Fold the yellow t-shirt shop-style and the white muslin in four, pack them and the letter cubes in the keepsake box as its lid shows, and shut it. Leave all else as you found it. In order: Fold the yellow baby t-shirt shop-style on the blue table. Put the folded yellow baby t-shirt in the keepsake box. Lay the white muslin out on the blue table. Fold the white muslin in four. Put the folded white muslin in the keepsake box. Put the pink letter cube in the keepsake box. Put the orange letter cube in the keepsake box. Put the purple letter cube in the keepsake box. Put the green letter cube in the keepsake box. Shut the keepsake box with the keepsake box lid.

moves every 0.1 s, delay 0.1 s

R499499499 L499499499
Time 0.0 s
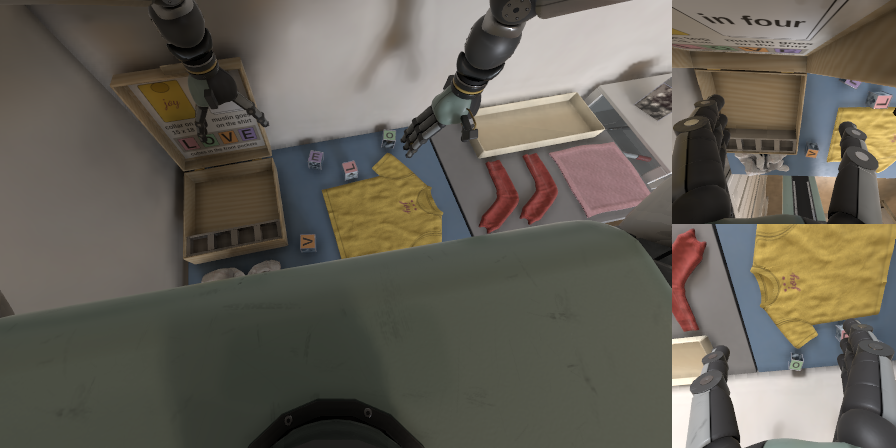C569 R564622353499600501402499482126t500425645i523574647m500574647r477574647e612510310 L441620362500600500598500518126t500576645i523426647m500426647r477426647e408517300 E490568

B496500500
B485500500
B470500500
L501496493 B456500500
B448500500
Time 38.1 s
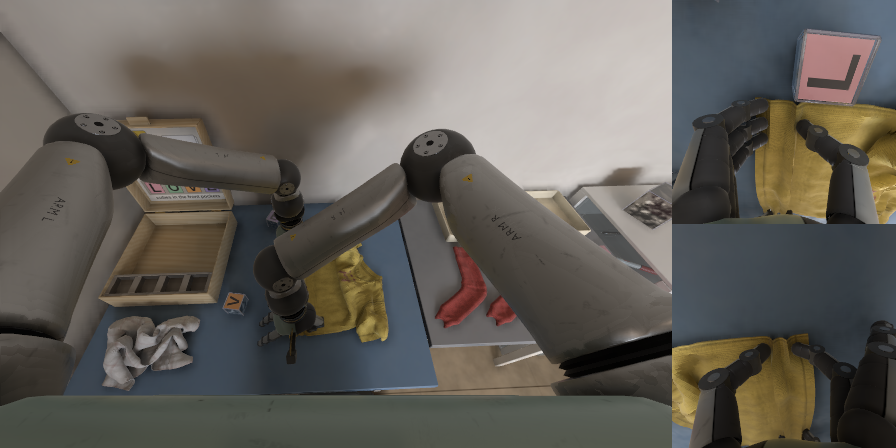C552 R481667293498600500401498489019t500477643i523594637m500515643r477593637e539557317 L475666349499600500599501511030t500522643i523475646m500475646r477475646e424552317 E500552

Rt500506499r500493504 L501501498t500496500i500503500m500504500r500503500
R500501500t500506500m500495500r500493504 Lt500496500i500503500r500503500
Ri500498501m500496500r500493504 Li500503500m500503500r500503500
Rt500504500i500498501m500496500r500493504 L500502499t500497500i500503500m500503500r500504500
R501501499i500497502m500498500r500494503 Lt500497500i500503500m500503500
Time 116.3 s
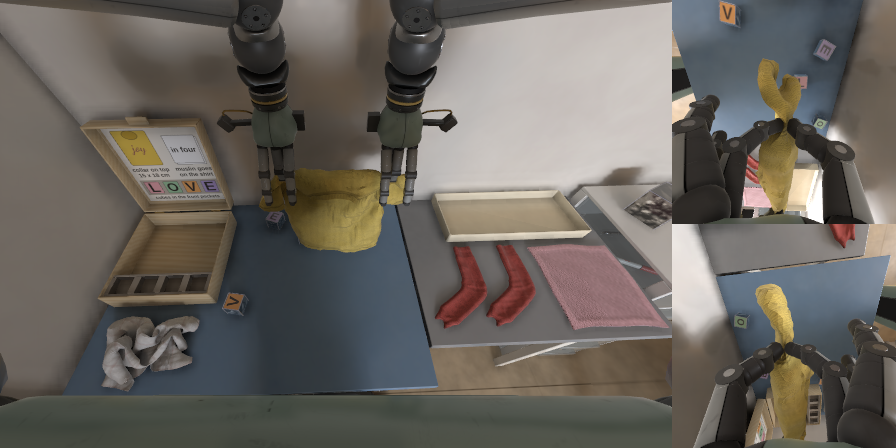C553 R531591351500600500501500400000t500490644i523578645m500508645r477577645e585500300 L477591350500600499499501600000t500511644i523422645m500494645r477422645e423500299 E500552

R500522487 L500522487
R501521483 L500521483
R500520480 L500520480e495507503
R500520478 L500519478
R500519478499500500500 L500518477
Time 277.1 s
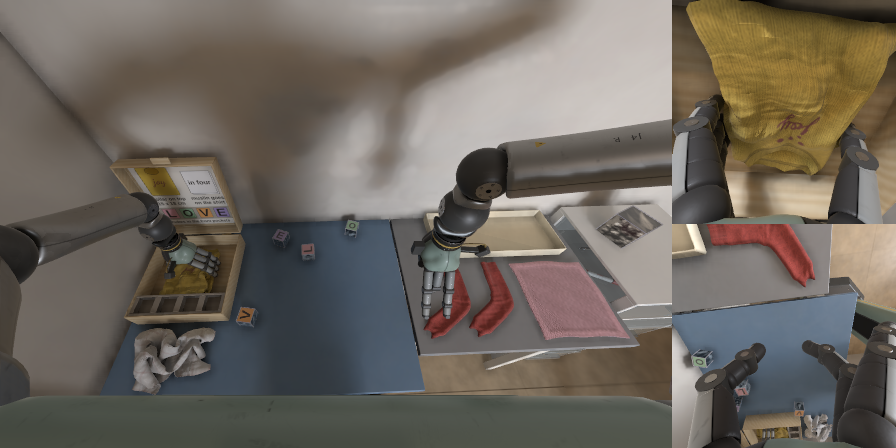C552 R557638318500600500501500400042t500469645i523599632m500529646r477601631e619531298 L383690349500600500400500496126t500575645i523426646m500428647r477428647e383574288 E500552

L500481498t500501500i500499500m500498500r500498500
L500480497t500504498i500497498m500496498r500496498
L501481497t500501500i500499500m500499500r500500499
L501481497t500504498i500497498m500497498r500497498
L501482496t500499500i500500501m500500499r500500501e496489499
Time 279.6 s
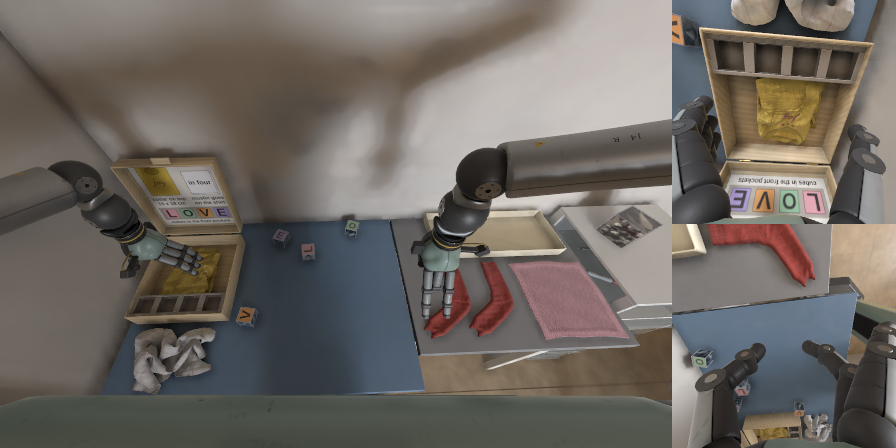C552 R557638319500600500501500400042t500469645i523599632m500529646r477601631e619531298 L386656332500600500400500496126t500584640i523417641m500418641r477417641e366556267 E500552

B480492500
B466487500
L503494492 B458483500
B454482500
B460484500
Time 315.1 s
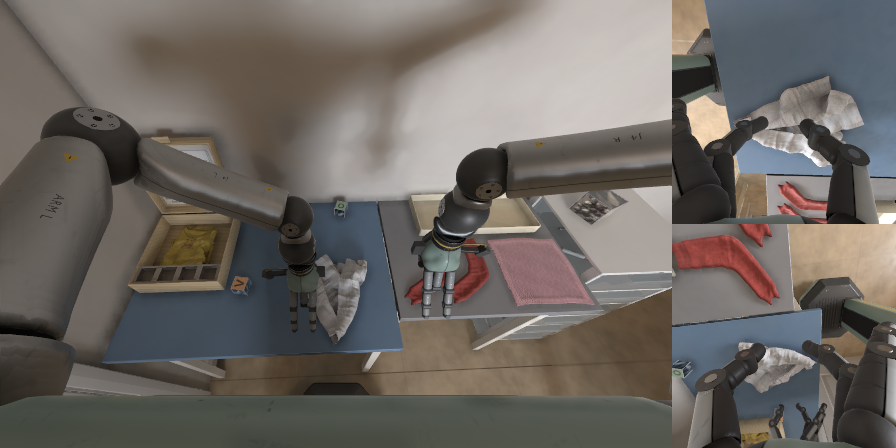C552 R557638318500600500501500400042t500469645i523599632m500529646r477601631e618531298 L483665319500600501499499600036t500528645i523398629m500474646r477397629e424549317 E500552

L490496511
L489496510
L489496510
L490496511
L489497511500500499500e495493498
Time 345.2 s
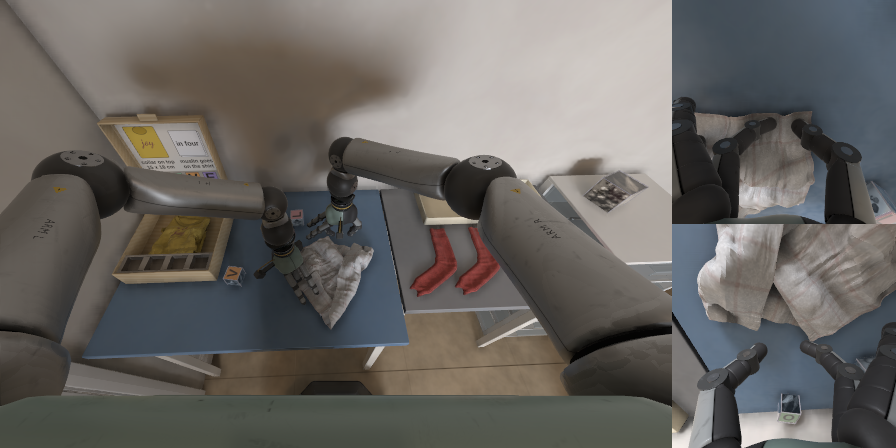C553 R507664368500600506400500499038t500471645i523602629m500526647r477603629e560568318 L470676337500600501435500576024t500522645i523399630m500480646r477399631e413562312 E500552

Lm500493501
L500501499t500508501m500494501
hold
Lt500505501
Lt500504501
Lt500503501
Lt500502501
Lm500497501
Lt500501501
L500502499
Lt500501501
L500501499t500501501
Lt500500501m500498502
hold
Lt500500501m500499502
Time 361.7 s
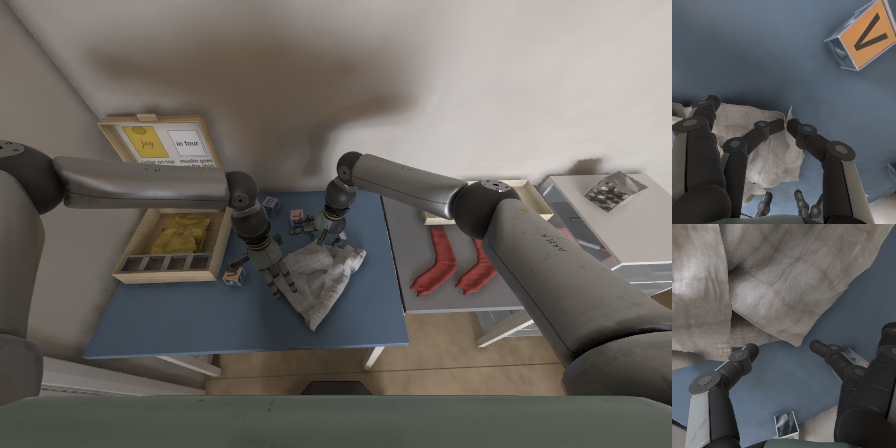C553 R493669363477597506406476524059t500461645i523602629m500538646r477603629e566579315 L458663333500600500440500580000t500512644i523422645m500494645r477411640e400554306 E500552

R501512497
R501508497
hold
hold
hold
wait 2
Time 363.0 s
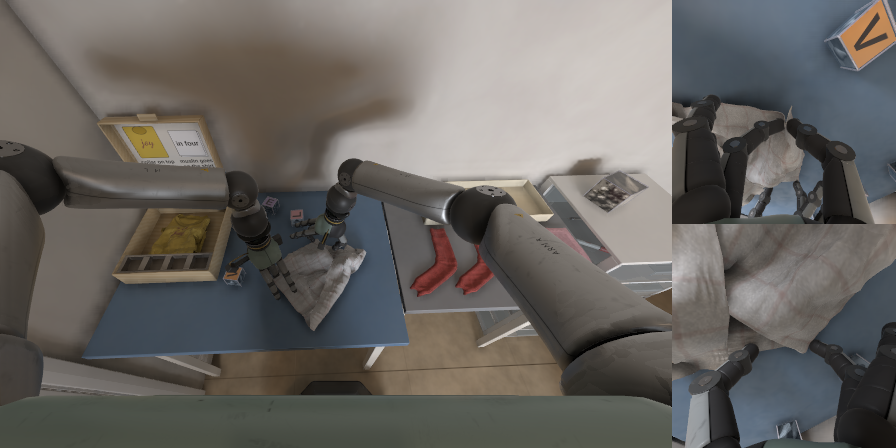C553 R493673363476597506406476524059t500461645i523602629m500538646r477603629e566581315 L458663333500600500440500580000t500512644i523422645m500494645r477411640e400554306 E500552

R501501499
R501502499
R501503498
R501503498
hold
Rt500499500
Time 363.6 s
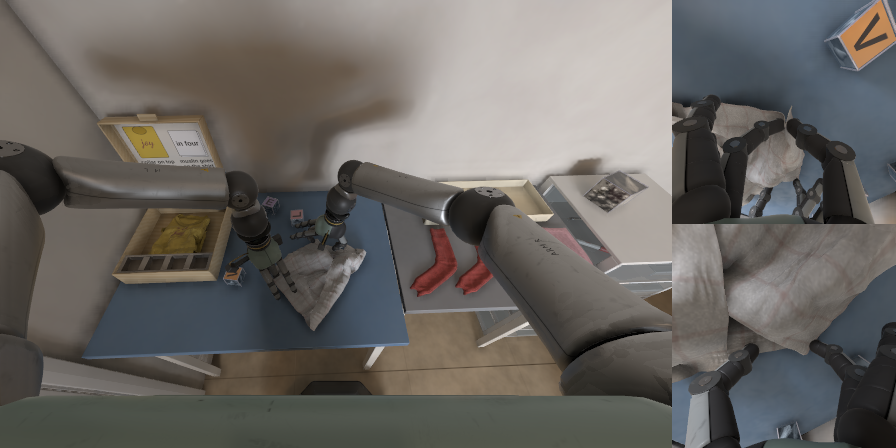C552 R493674363477597506406476524059t500461645i523602629m500538646r477603629e565581315 L458663333500600500440500580000t500512644i523422645m500494645r477411640e400554306 E500552

hold
Rt500498500
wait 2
Rt500498501 L500495497500498500500
L499490495500496500500
L499488495500496501500
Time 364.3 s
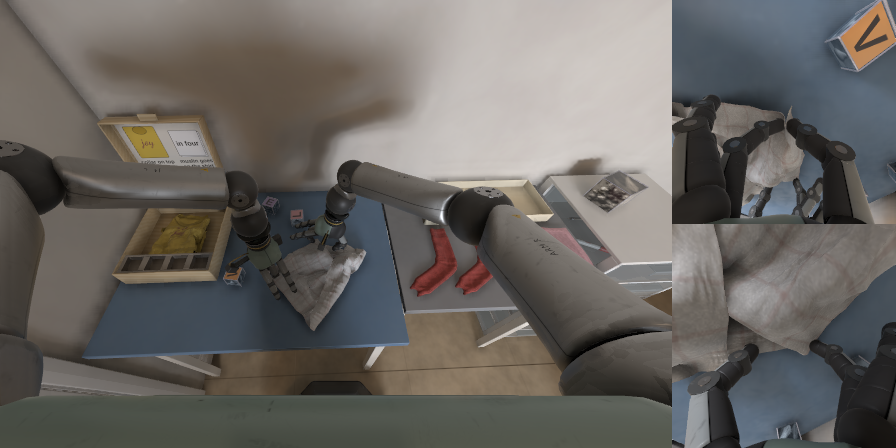C553 R493674363477597506406476524059t500461645i523602629m500538646r477603629e565581315 L457661332500600500438500578000t500512644i523422645m500494645r477411640e399554305 E500552

L499489494500496501500e500492501
Rt500498501 L500489494500495500500
L500490494500495500500
R501501499 L500490493500495500500
Rt500497500 L500491492500495500500
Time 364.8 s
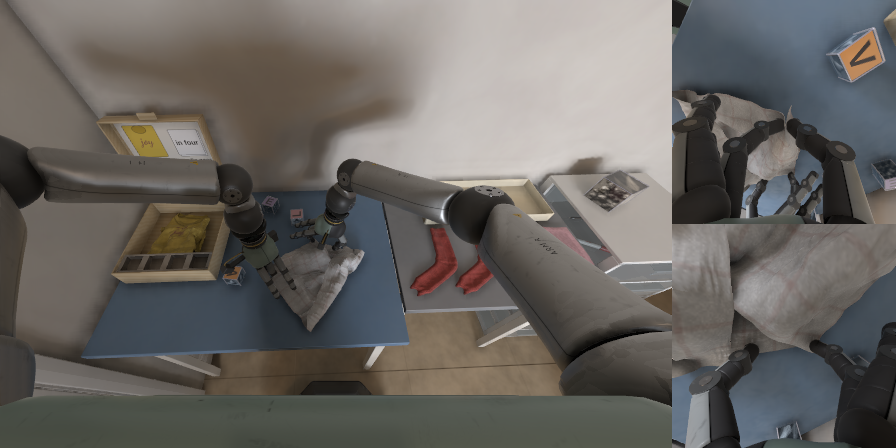C552 R493673364477597506406476524059t500461645i523602629m500538646r477603629e565581315 L457656329500600500432500573000t500512644i523422645m500494645r477411640e397550304 E500552

R501501498 L500491492500495500500
L501492492500495501500
L502492492500495501500
L502493491500494500500
L501493490500494500500
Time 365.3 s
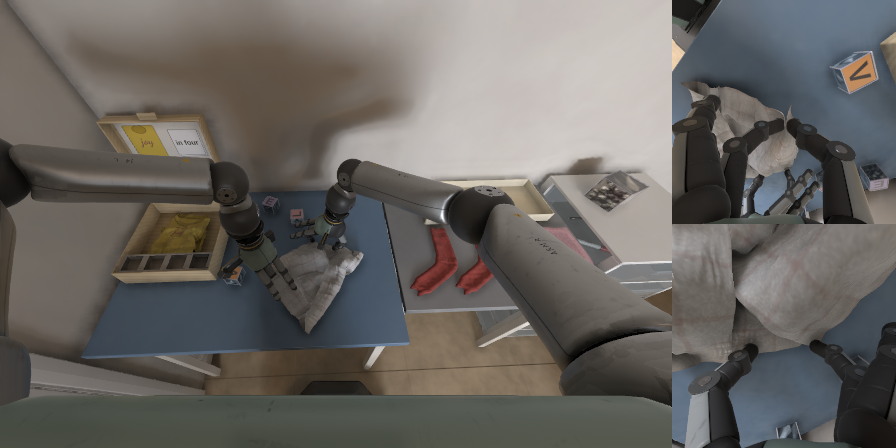C553 R493673363477597506406476524060t500460645i523602629m500538646r477603629e565581315 L457651325499600500425500566000t500512644i523422645m500494645r477411640e395548303 E500552

L501493490500494500500
L502493489500494500500
L502494489500494500500
L501497493500496500500
hold
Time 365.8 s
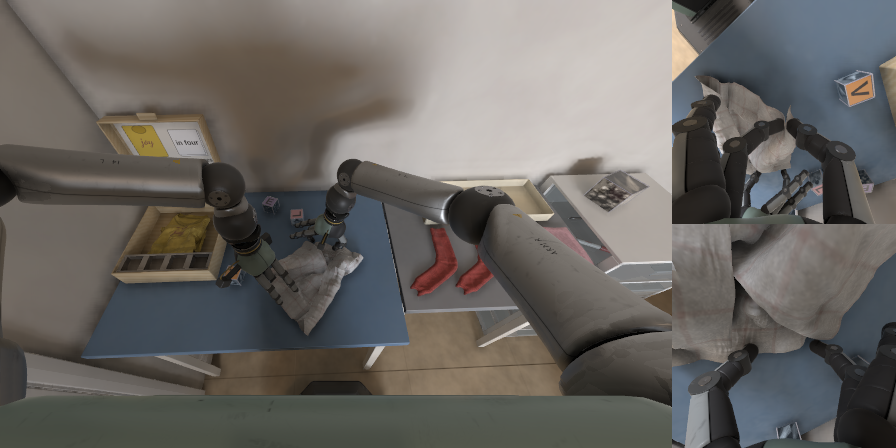C552 R493673363477597506406476524060t500460645i523602629m500538646r477603629e565581315 L457648320500600500418500557000t500512644i523422645m500494645r477411640e393547302 E500552

L501499499
hold
hold
L503499495500499500500
L505499492500498500500
L505499491500498500500
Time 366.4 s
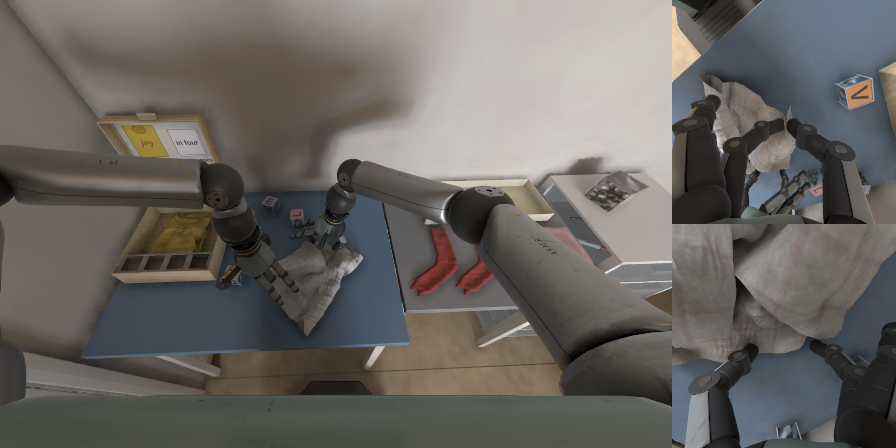C552 R493673363477597506406476524060t500460645i523602629m500538646r477603629e565581315 L458648319500600500417500556000t500512644i523422645m500494645r477411640e394548302 E500552

L505498491500498500500
L505498490500498501500
L504499490500498501500
L504499491500497500500
L504499491
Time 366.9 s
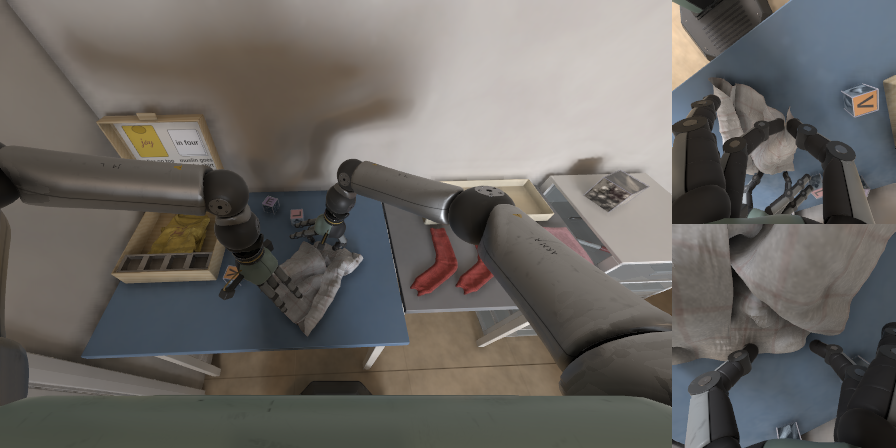C552 R493673363477597506406476524060t500460645i523602629m500538646r477603629e565581315 L460648314500600500415500552000t500512644i523422645m500494645r477411640e395548303 E500552

L504499491500498500500
L505498490500498500500
L505498490500497500500e505496503
L505499491e506492504
L505499491500498500500e507493504
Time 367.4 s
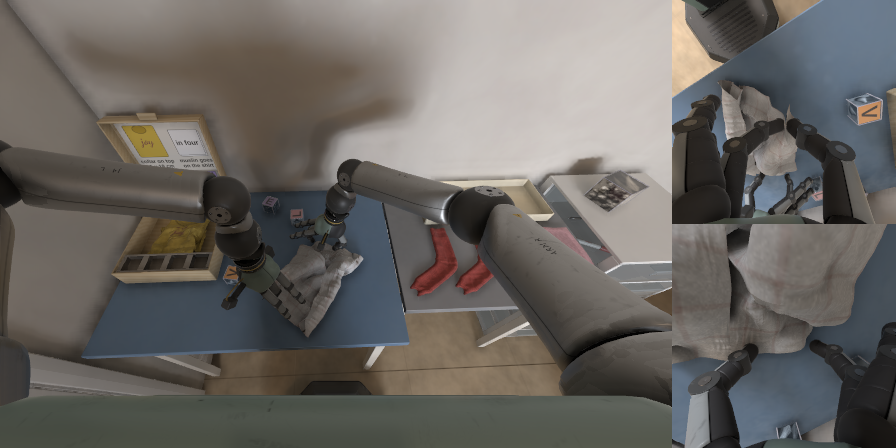C552 R493674363477597506406476524060t500460645i523602629m500538646r477603629e565581315 L462648310500600500412500548000t500512644i523422645m500494645r477411640e396547304 E500552

L504499491500498500500e505493503
hold
L501499497
hold
L501499499
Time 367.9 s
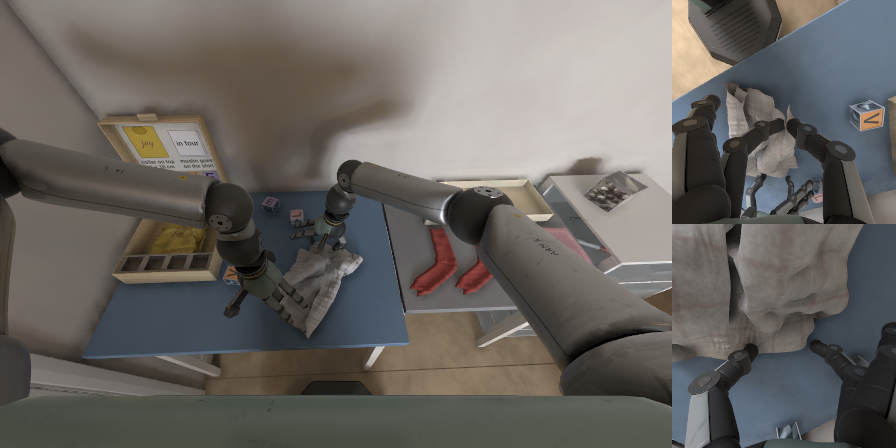C552 R493674363477597506406476524060t500460645i523602629m500538646r477603629e565581315 L463648307500600500411500547000t500512644i523422645m500494645r477411640e398545305 E500552

hold
hold
hold
hold
hold
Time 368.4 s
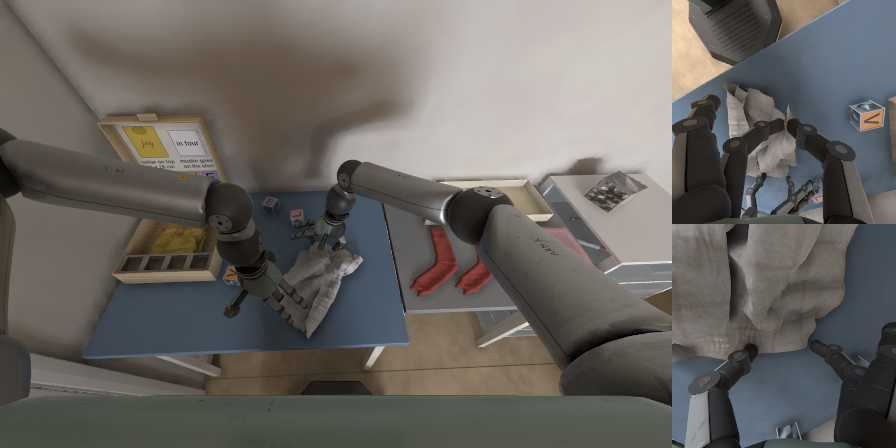C552 R493674363477597506406476524060t500460645i523602629m500538646r477603629e565581315 L463648307500600500412500547000t500512644i523422645m500494645r477411640e398545305 E500552

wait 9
R505501498 L503497501
R508501498 L505495503
R510501498 L506494503
R510501498 L506495503
R510501497 L505495503
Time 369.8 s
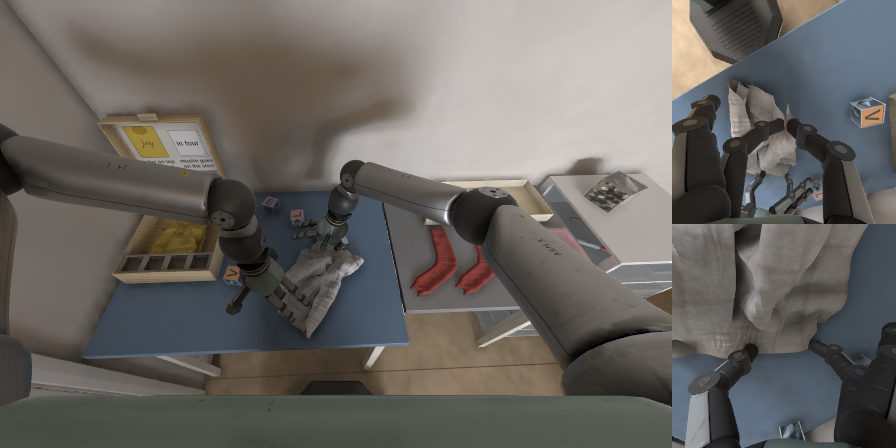C552 R496674363477597506406476524060t500460645i523602629m500538646r477603629e568581315 L465646309500600500412500547000t500512644i523422645m500494645r477411640e399544306 E500552

R509501497 L505495503
R509501497 L505495503
R510501498 L505495503500501500500
R510501498 L505494503
R509501497 L505494503
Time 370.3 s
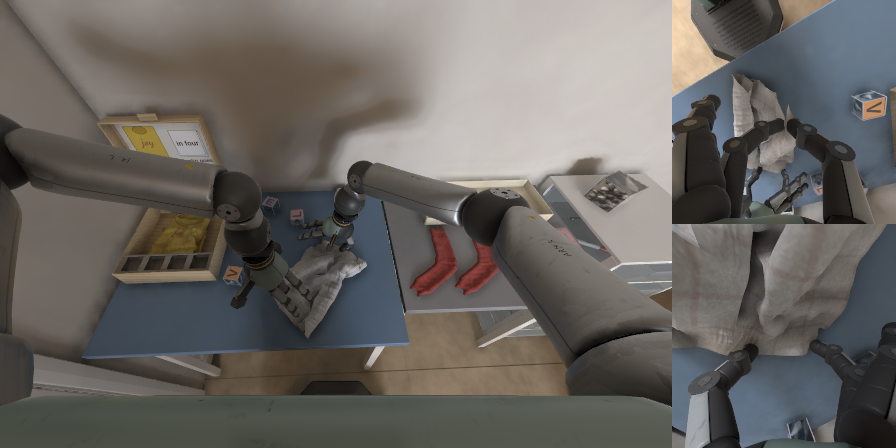C552 R500674363477597506406476524060t500460645i523602629m500538646r477603629e573581314 L467644311500600500412500547000t500512644i523422645m500494645r477411640e401542307 E500552

R509502497 L505495503
R509502497 L506495503
R509501497 L506494503501501500500
R510501498 L505494503
R510502498 L505495503
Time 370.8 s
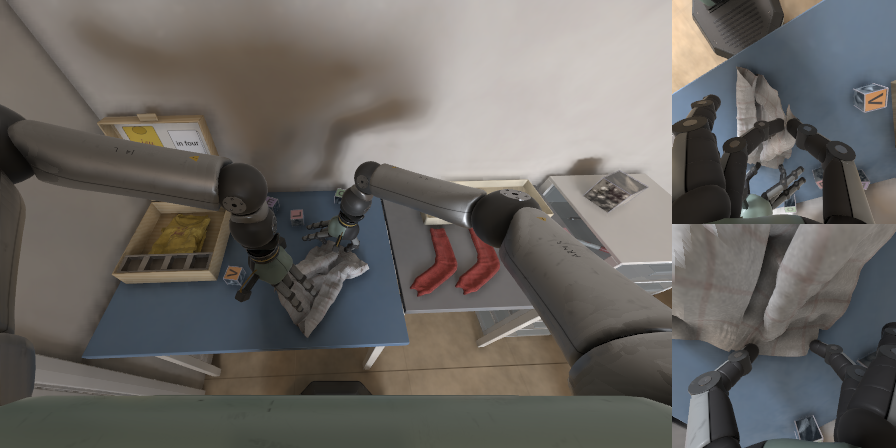C552 R504674362477597506406476524059t500461645i523602629m500538646r477603629e577582314 L470641313500600500412500548000t500512644i523422645m500494645r477411640e403541308 E500552

R509502497 L505495503
R509502497 L505495503e506493502
R509502497 L505495503500501500500e507490502
Rt500496501
R503501498
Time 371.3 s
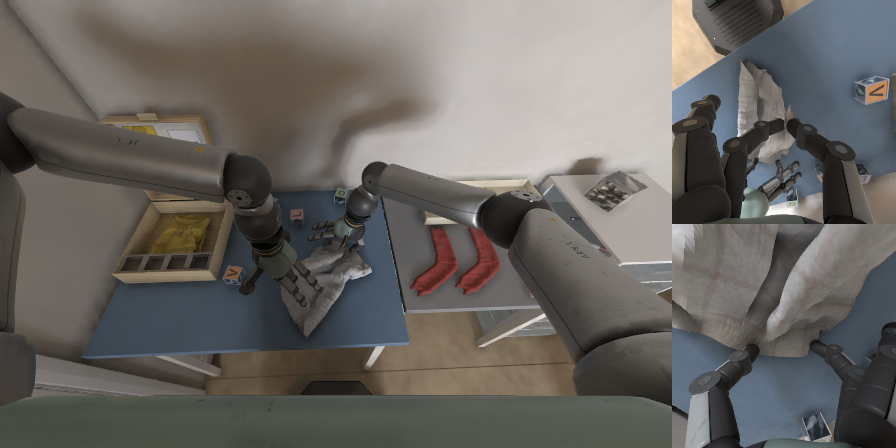C552 R508674362477597506406476524058t500462645i523602629m500538646r477603629e580582313 L472639315500600500413500549000t500512644i523422645m500494645r477411640e406537309 E500552

Rt500495501
hold
hold
L501499499
Rt500495500
R502502499500502499500t500499500m500498500
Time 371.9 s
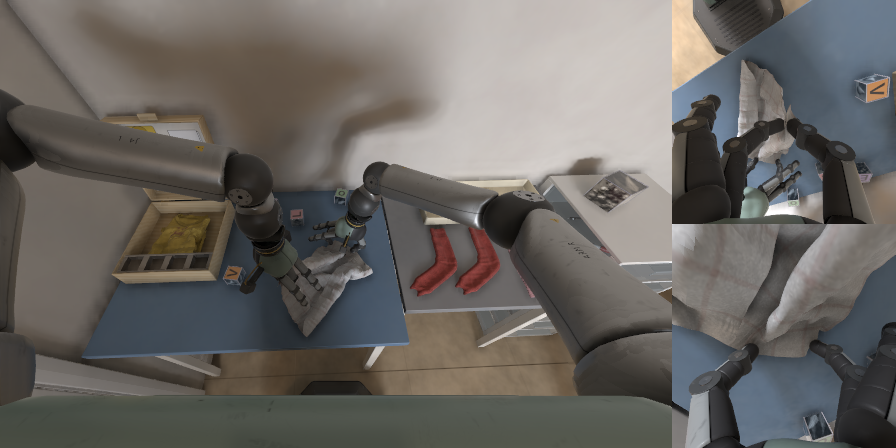C552 R508673362477597506406476524059t500461645i523602629m500538646r477603629e580582313 L472639315500600500413500549000t500512644i523422645m500494645r477411640e406537309 E500552

R503502500499506497500t500504499i500498502m500493499r500498502
R504503500498508497500t500501500i500501500m500499500r500499500
R503502500498509496500t500503500m500497500
R503502500498510496500t500504501m500497501
R502502500498510496500t500503500i500499501m500493499
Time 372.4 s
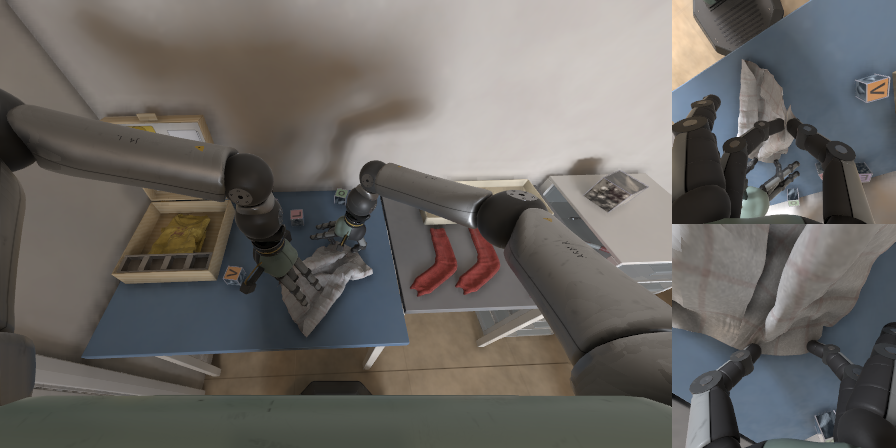C553 R510674362485599506409484538051t500465644i523602630m500533646r477598633e575582314 L472639315500600500413500549000t500512644i523422645m500494645r477411640e406537309 E500552

R502502500498508495500t500508499i500497502m500486498r500501499
R501502501498507494500t500512498i500494505m500481495r500498502
R500502501497507493500t500512498i500493505m500483496r500495504
R500502501496506492500i500494505m500491498r500495504
R500501500497504494500t500505500i500493505m500498501r500495504
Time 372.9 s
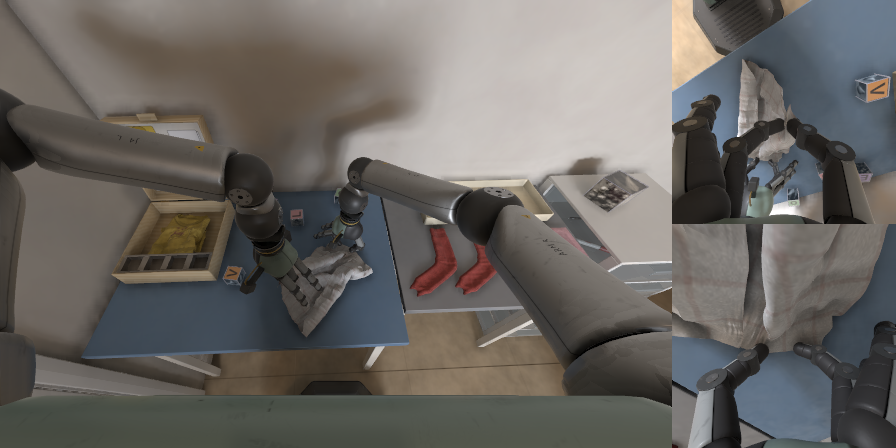C553 R511676363496600502414495550020t500476643i523596635m500514642r477595636e563580315 L472639315500600500413500549000t500512644i523422645m500494645r477411640e406537309 E500552

Rt500502501i500493504m500502502
R501499499500500499500i500496503m500503502r500499500
Rt500500501i500497502m500503502r500502498
Ri500500499
Ri500504497m500502501r500501499
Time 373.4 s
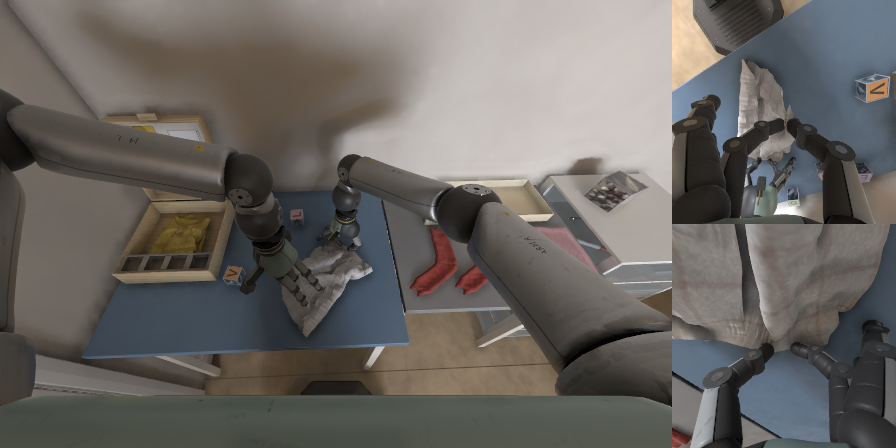C553 R510676363500600500415500552019t500479644i523589640m500516645r477591638e560580315 L472639315500600500413500549000t500512644i523422645m500494645r477411640e406537309 E500552

Rt500499501i500506496m500502501r500502498
R501501499i500507496r500503497
R501502498i500505496r500505496
R501503498i500504497r500505497
Ri500503497r500504497
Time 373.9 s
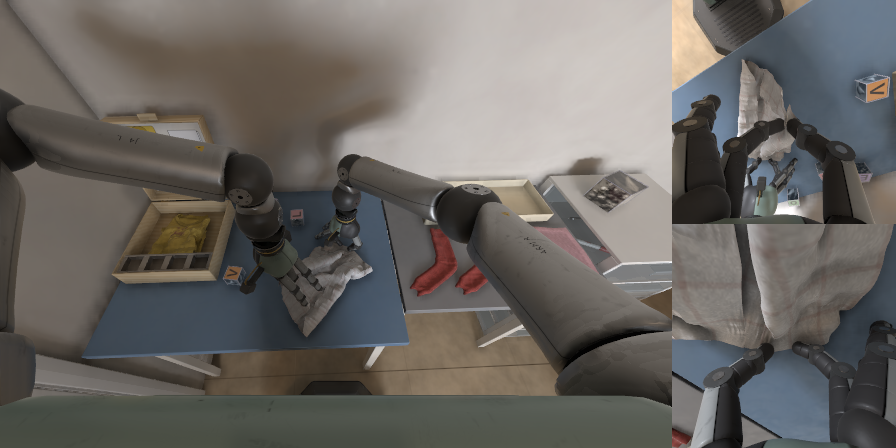C552 R511676364500600500415500552020t500479644i523596635m500517646r477595634e559580315 L472639315500600500413500549000t500512644i523422645m500494645r477411640e406537309 E500552

Ri500503498m500502501r500503498
Ri500502498
hold
Ri500501499r500501499
R501502498
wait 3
Rt500497501i500501499m500504501r500501499
Rt500494501i500502498m500507501r500502499
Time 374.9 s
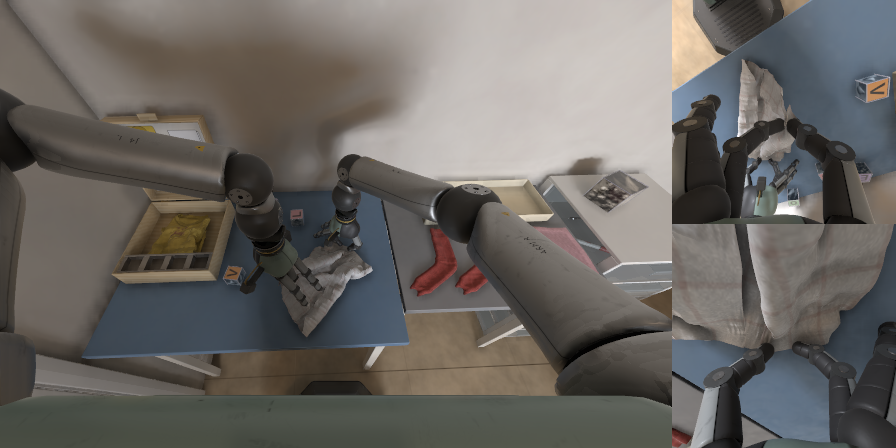C552 R511676363500600500415500552020t500479644i523600631m500517646r477600631e560580315 L472639315500600500413500549000t500512644i523422645m500494645r477411640e406537309 E500552

Rt500492501m500509501r500502498
Rt500492501m500510501
Rt500491501m500510501
Rt500491501m500509501
Rm500509502
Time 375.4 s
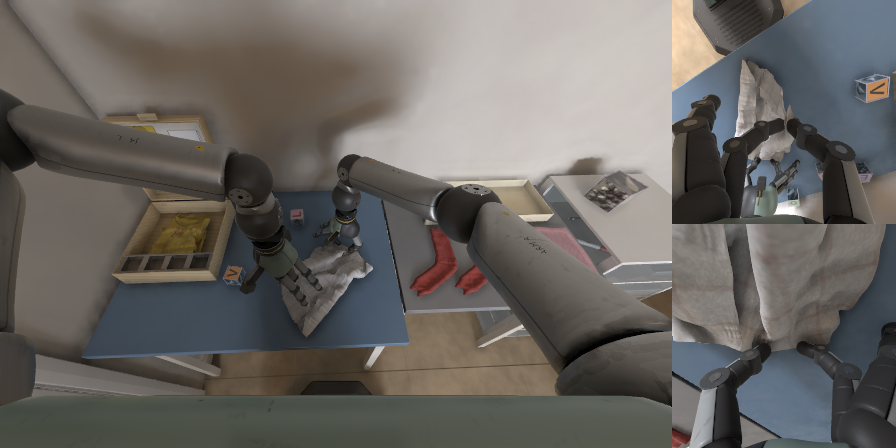C552 R510676363500600500415500552032t500474644i523602629m500524645r477602629e560580315 L472639315500600500413500549000t500512644i523422645m500494645r477411640e406537309 E500552

Rt500496501m500504501
Rt500503500i500499501m500496500r500499501
R501503499t500508499i500496504m500489498r500497503
Rt500512497i500494505m500484495r500494505
R501502498t500511498i500494505m500486496r500494505
Rt500510498i500494505m500490497r500494505
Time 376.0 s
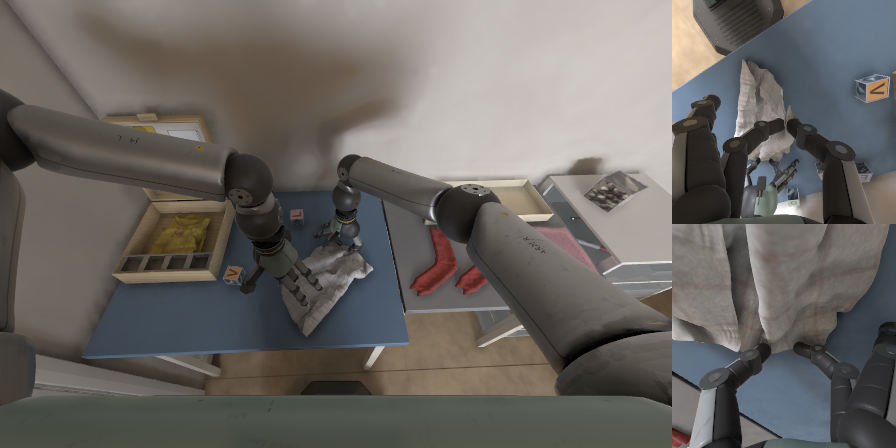C552 R511677363500600500415500552012t500481642i523597634m500511642r477598633e559580315 L472639315500600500413500549000t500512644i523422645m500494645r477411640e406537309 E500552

Rt500507499i500494505m500494499r500494505
R500502498t500494503i500507494m500512505r500506495
R501499499t500491504i500506495
Rt500488505i500508493
Rt500490504i500504496m500507502
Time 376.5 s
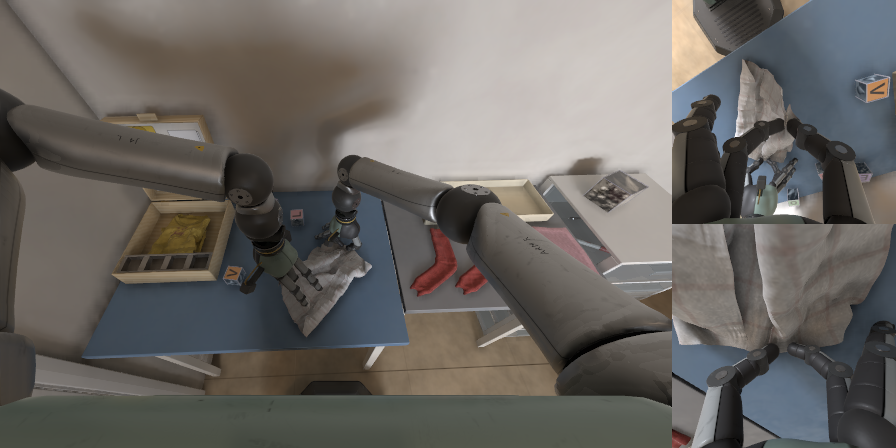C552 R511676364500600500415500552016t500482643i523599633m500516645r477600631e560580315 L472639315500600500413500549000t500512644i523422645m500494645r477411640e406537309 E500552

R501501498t500491503i500504496m500505502
Rt500492503m500504502
Rt500492502
Rt500499501i500504497m500500501
Rt500504499i500503497m500495499
Rt500509497i500500499m500489496r500495504
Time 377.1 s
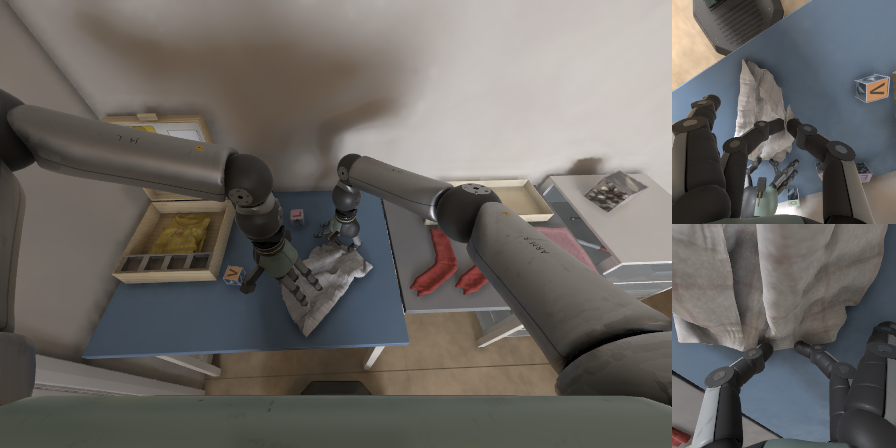C552 R511676364500600500415500552022t500479645i523601631m500519647r477602629e560580315 L472639315500600500413500549000t500512644i523422645m500494645r477411640e406537309 E500552

Rt500512496i500495504m500485494r500494505
Rt500511497i500494505m500487495r500494505
Rt500509497i500494505m500490496r500494505
R501501498t500503500i500494505m500499501r500494505
R501501498t500494503i500507494m500510505r500507494
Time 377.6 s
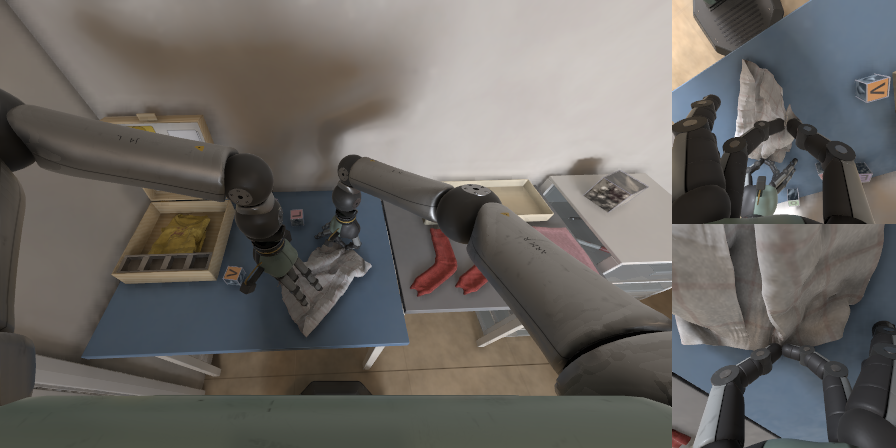C553 R511677363500600500415500552000t500490642i523595635m500504641r477595635e560580315 L472639315500600500413500549000t500512644i523422645m500494645r477411640e406537309 E500552

Rt500497502i500507495m500503503r500507495
R500502499t500501501i500501499m500495499r500501499
Rt500502500i500494505r500494505
R501502498t500501500i500492506m500496499r500494505
Rt500502500m500497499r500494505
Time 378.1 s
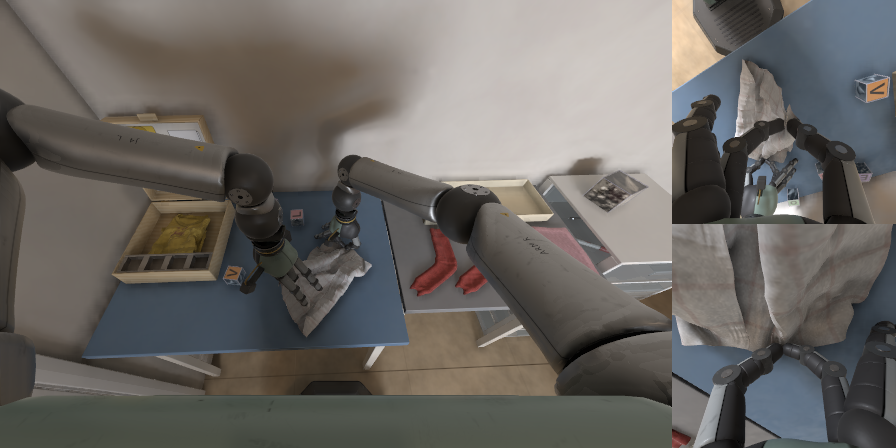C552 R511677364500600500415500552000t500491642i523594636m500505643r477596635e559580315 L472639315500600500413500549000t500512644i523422645m500494645r477411640e406537309 E500552

Rt500503500i500497502m500495498r500495503
Rt500504499i500495503m500492497
Rt500506498i500494504m500490495r500498502
Rt500506498m500489495
Ri500496502r500502499
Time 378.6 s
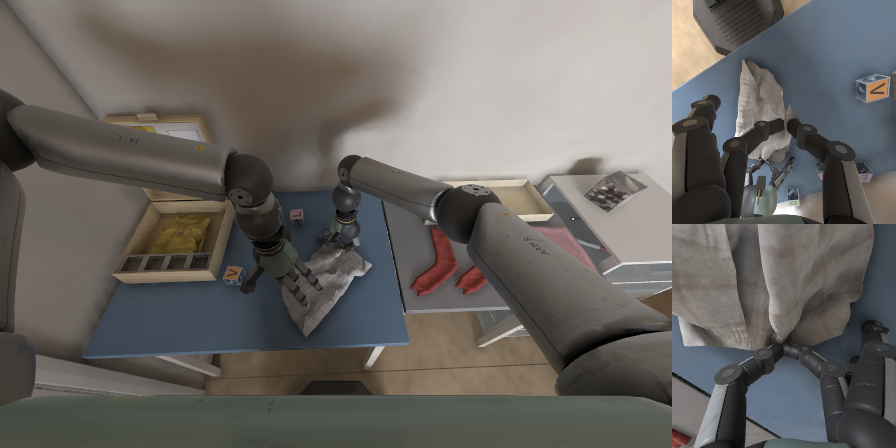C552 R511677364500600500415500552000t500492642i523587641m500504644r477588641e560580315 L472639315500600500413500549000t500512644i523422645m500494645r477411640e406537309 E500552

hold
Ri500498501r500498501
Rt500507498i500497501r500499501
Ri500496502
R500503499r500498501
Ri500496501m500488495r500499500
hold
R500502499i500499500m500489495r500501500
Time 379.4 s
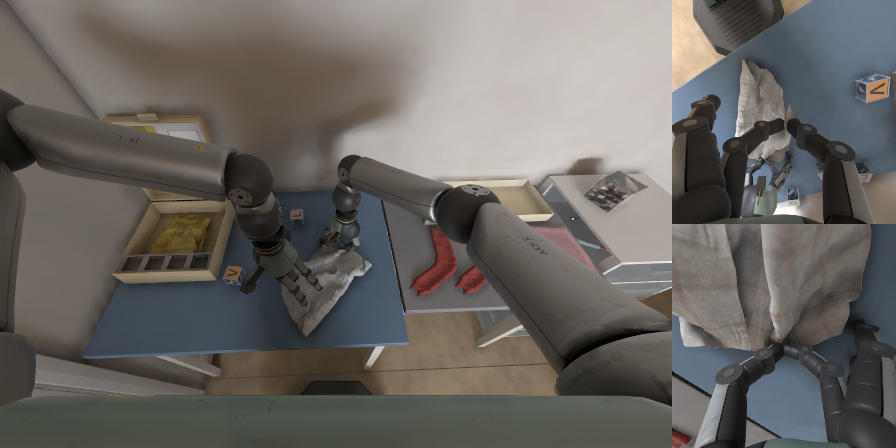C552 R511677364500600500415500552000t500492643i523579645m500504644r477586642e559580315 L472639315500600500413500549000t500512644i523422645m500494645r477411640e406537309 E500552

R501500499t500504499i500508497m500494497r500505497
R501498498t500498501i500517491m500502500r500511492
R501496498t500494502i500518489m500508502r500513490
R500494499i500513491m500507502r500512490
R500493499t500494501i500510492m500506501r500507494
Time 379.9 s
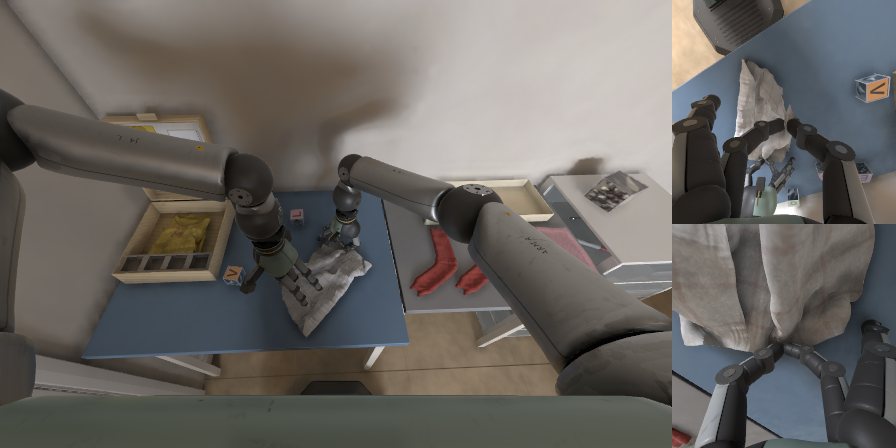C553 R511676363500600500415500552002t500489644i523594636m500509646r477598633e560580315 L472639315500600500413500549000t500512644i523422645m500494645r477411640e406537308 E500552

R500493498t500497501i500507494
R501494498t500497500m500503500
R501494498t500498500
R501494499t500497500m500503500
R500494499e497493502
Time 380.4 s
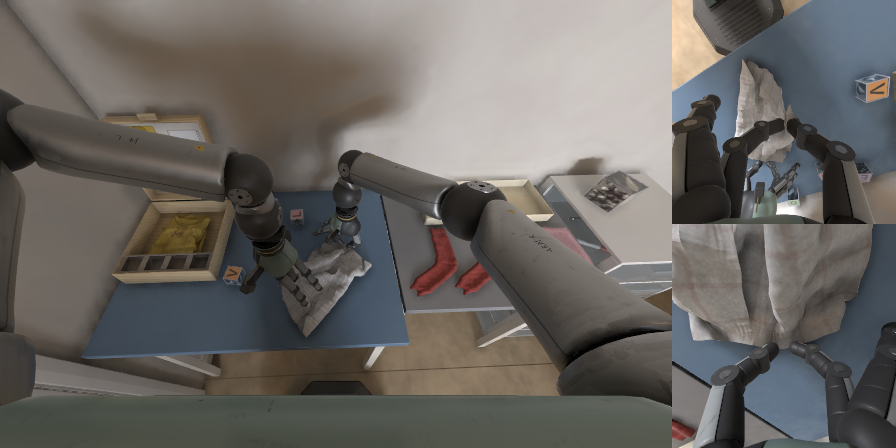C553 R511672363500600500415500552013t500484645i523603629m500514646r477602629e561578316 L472639315500600500413500549000t500512644i523422645m500494645r477411640e406537309 E500552

R500493498t500495500m500505500e497492503
R500493497t500498500m500502500e498494503
R500494496t500495500m500505500e500494502
R500494497t500498500m500502500e499493502
R499494496t500495500m500505500e498494502
